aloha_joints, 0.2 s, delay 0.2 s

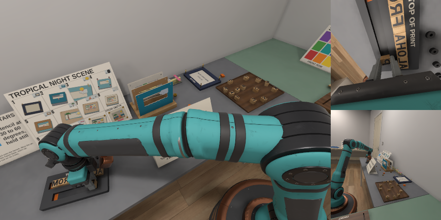R joints -44 20 87 9 77 152, 596 557 41, -16 6 -98, 92 -36 -17, 24. Base. Camera 253 432 632, 57 -37 -73, -59 -80 -6
[-0.760, 0.352, 1.516, 0.161, 1.350, 2.659, 0.22, 0.000, 0.000, 0.000]

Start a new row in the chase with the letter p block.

[-0.804, 0.318, 1.575, 0.014, 1.247, 2.742, 0.00, 0.000, 0.000, 0.000]
